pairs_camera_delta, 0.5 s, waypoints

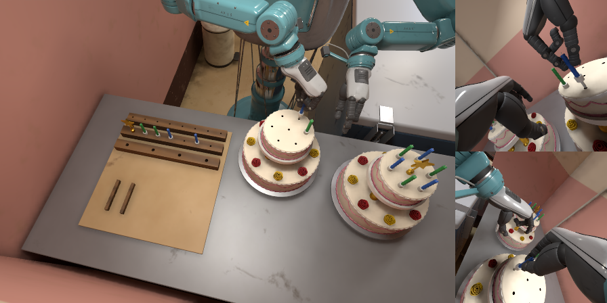R 195 -118 694, 5 47 88, 71 60 -36, 0, tips 15 38 125, 16 56 126, 6 44 66. L 303 -80 721, -12 80 58, 6 -58 81, 38, tips 15 -11 124, 15 -83 126, 6 -44 74. Base. Camera 842, 0 -45 -89

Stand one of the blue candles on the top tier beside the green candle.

R: position x=+0 y=+9 z=+19 thumb thumb_x=+1 thumb_y=+9 thumb_z=-3 index index_x=+2 index_y=-9 index_z=-3 middle middle_x=+0 middle_y=+0 middle_z=+0 | L: position x=+0 y=+0 z=+0 grip=+1 thumb thumb_x=+0 thumb_y=+0 thumb_z=+0 index index_x=+0 index_y=+0 index_z=+0 middle middle_x=+0 middle_y=+0 middle_z=-1 | base forward=+0 left=+0 turn_left=+0.0
